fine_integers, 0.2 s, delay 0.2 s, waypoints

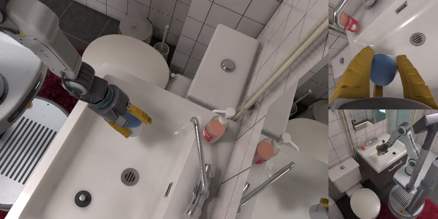R 514 99 938, 62 13 -77, -20 -93 -32, 60. Camera 594 -233 1793, -2 43 -90, 91 39 16
51405,9898,93771,-27157,4267,-9190,6014

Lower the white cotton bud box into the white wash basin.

51090,7269,87771,-27164,4368,-9229,5045
